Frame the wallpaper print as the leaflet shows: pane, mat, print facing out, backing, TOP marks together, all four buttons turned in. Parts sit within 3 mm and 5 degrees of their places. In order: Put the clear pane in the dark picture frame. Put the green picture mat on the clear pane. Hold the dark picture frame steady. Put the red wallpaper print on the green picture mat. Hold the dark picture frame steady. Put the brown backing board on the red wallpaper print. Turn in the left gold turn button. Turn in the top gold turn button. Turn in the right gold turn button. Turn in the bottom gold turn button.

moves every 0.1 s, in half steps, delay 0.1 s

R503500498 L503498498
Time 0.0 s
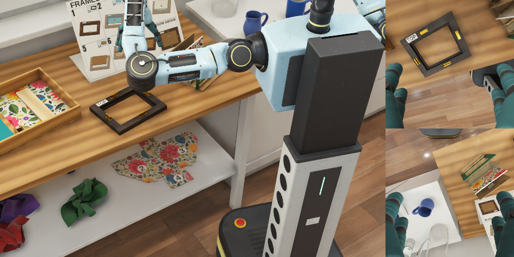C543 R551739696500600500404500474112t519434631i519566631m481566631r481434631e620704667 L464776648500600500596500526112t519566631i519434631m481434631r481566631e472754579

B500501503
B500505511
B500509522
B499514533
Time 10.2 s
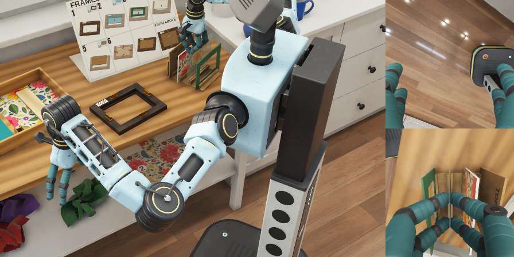C543 R509801681500600500417500556000t519494630i519506630m481506630r481494630e584756691 L432776496500600500544500590112t519566631i519434631m481434631r481566631e489754457

R438450404
R426466393e385506497
R419480393501502502500e383492491
R411492400503506505500e382486482
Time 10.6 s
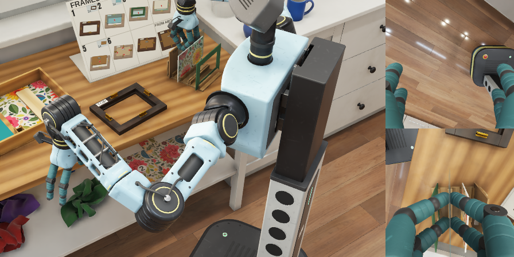C543 R500792668500600500417500556000t519494630i519506630m481506630r481494630e569759691 L432776496500600500544500590112t519566631i519434631m481434631r481566631e489753457

R403506412508510509500e387496474
R394518425510512512500e388504464
R389528435511514514500
R386532439512514516500
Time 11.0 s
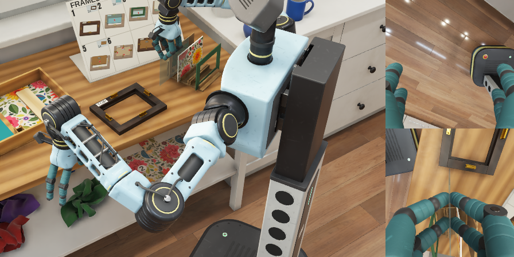C543 R484792654497600503420496560000t519494630i519506630m481506630r481494630e550757687 L432776496500600500544500590112t519566631i519434631m481434631r481566631e489753457

R386534442512516516500
R386536442512516519500
R388538442512516519500
R392540445512514519500
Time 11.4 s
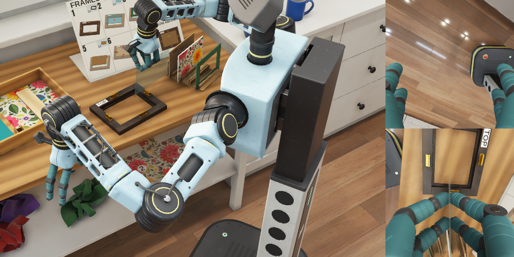C543 R463798643490599511427485567000t519494630i519506630m481506630r481494630e530760675 L432776496500600500544500590112t519566631i519434631m481434631r481566631e489754457

R408544454512514516500
R427546463508510514500
R455536477506508510500
hold
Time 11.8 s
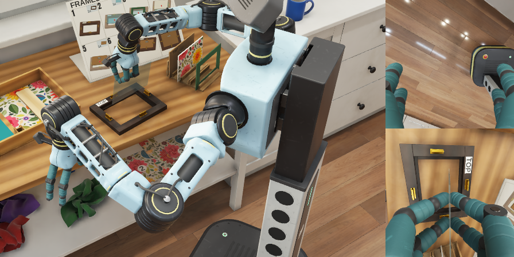C543 R449804636485597517433477570000t519494630i519506630m481506630r481494630e522761667 L432776496500600500544500590112t519566631i519434631m481434631r481566631e489754457

hold
hold
hold
hold
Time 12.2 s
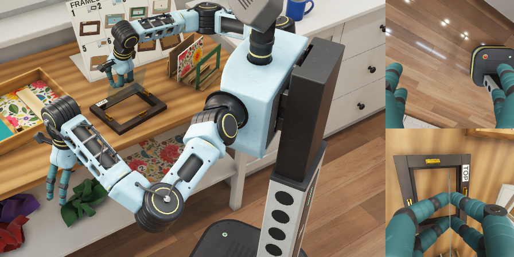C543 R446806635483597519435475571000t519494630i519506630m481506630r481494630e520762665 L432776496500600500544500590112t519566631i519434631m481434631r481566631e489754457

hold
hold
R504498502
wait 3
R486506511504500500500
R471514518510500496500
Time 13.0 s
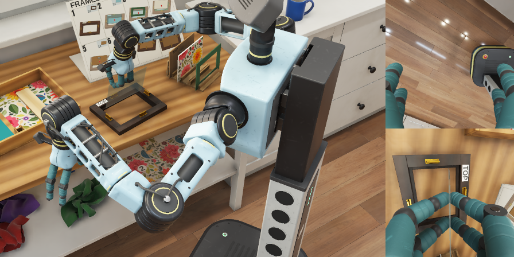C543 R446806635483597519435474571000t519494630i519506630m481506630r481494630e520762665 L432776496500600500544500590112t519566631i519434631m481434631r481566631e489753457

R467520518510500496500
R474522514508500497500
R483518511
R491512508
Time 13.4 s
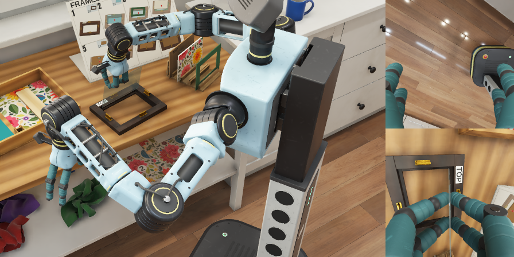C543 R441809637485596523434473570000t519494630i519506630m481506630r481494630e518762661 L432776496500600500544500590112t519566631i519434631m481434631r481566631e489753457

R496506505
R497506502
R499512506498500504500e503498505
R504518510494498506500e512506516
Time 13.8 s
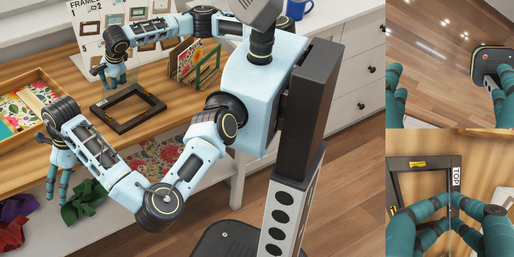C543 R440811638485596524434472570000t519494630i519506630m481506630r481494630e517762660 L432776496500600500544500590112t519566631i519434631m481434631r481566631e489754457

R506514510
hold
hold
R503500501
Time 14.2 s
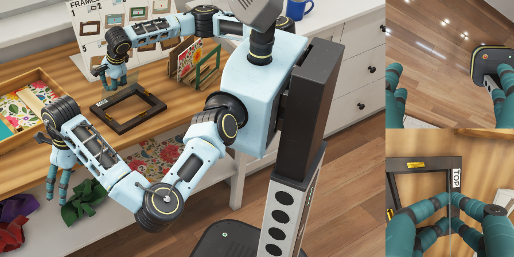C543 R440814640482596521434472570000t519494630i519506630m481506630r481494630e519763662 L432776496500600500544500590112t519566631i519434631m481434631r481566631e489754457

hold
hold
R510504494505500508500t500507497i500488494m500488494r500512494
R518512484511500514500t500501500i500499500m500501500r500499500
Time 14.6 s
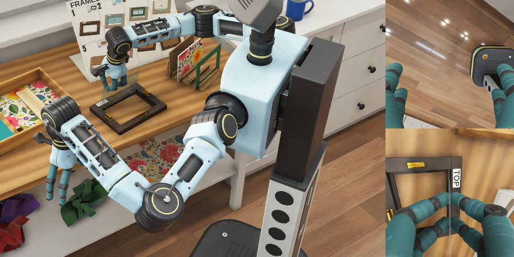C543 R440814639482596521434472570000t519494630i519506630m481506630r481494630e519763662 L432776496500600500544500590112t519566631i519434631m481434631r481566631e489754457

R527518476516500518500t500498500i500502500m500502500r500498500
R530524472515500517500t500496500i500504500m500504500r500496500
R530536472510500512500t500489500i500511500m500511500r500489500
R530544472507500507500t500482500i500518500m500517500r500483500
